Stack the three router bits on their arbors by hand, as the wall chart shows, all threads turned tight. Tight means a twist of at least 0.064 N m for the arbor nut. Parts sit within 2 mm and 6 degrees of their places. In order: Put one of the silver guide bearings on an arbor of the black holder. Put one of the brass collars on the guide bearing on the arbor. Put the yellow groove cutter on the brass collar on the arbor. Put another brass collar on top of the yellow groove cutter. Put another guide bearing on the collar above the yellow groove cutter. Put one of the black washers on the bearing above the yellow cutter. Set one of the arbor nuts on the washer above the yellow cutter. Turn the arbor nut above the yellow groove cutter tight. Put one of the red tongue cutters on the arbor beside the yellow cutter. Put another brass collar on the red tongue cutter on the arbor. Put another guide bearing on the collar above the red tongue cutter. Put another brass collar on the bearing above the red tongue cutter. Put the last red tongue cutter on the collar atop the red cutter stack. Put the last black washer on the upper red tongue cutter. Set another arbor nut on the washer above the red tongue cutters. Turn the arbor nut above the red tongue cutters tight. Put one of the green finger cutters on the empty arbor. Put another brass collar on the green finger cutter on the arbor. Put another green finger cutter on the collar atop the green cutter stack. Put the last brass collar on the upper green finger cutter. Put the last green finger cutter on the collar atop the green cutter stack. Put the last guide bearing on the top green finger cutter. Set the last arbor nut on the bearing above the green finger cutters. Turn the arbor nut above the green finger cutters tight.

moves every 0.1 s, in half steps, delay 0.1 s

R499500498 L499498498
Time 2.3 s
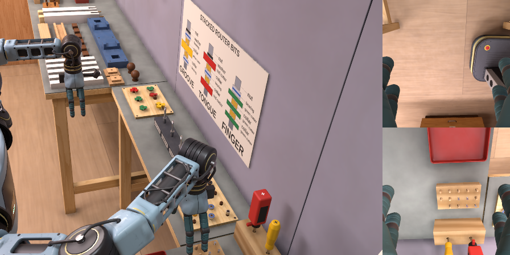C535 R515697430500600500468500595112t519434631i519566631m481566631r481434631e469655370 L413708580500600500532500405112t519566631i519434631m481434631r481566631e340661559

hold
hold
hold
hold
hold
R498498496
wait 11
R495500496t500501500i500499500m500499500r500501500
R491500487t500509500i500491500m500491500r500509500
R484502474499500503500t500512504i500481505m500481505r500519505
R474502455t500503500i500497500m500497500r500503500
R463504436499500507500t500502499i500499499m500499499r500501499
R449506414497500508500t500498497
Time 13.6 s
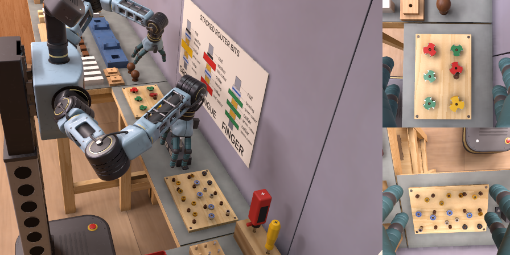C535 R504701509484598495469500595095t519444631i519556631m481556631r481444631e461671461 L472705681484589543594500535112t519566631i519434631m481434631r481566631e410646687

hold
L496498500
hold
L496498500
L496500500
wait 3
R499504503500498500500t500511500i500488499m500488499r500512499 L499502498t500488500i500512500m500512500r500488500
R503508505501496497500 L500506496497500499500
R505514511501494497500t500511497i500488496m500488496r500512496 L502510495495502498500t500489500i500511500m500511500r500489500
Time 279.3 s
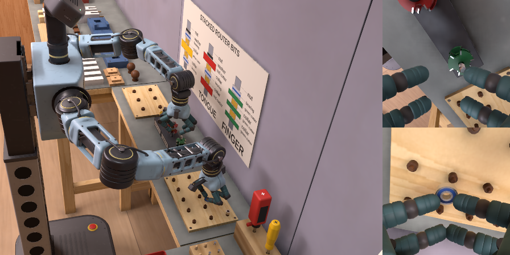C535 R538746515514598511435500576011t519487608i519514608m481506608r481493608e469679465 L504729579498600501598502479031t519523609i519476609m481477609r481523609e456667642

R446458645500482500500t500502499i500497498m500498499r500502499 L402474611
R444460646500484500500i500496498m500497499r500503499 L397474614
R445460647501482502500t500503499m500497498r500503498 L396474617
R445460647501482502500t500503498i500495497m500496497r500504497e558472574 L398474616
R446460645501482502500t500504498i500494497e556466583 L396474617
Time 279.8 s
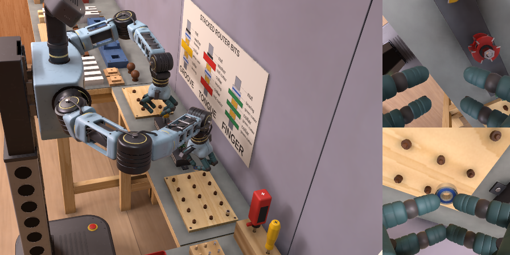C535 R527737546512599512426501568011t519487609i519514608m481506608r481493608e480673477 L483723603499600500598501479031t519523609i519476609m481477609r481523609e443661670

R447462637502484499500i500494496m500495497r500505497e551468586 L396474617
R451464628502486499500e544474585 L396474617
R457470612503488501500e536476583 L398474613
R464478593501488502500e528484571 L404478606
R475494565 L415480593
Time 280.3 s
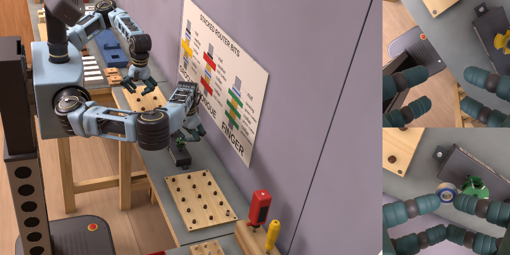C535 R517730573510599514419500559011t519487609i519514609m481506608r481494608e490667495 L462717627499600500598501479031t519523609i519476609m481477609r481523609e417662691

R483508540502494499500i500494497m500496498r500504498 L428486580
R491512518t500502499i500496498m500498499r500502499 L447496559
Ri500497498m500499499r500501499 L462508540
L479510520
hold
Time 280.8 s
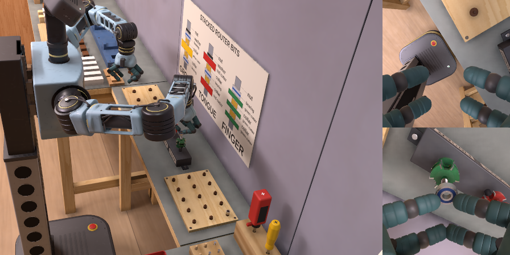C535 R514731581510598514417500556011t519487609i519514609m481506608r481493608e491667499 L449716642498600500598502479031t519523609i519476609m481477609r481523609e399668698

hold
hold
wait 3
R501500497 L498500496
hold
hold
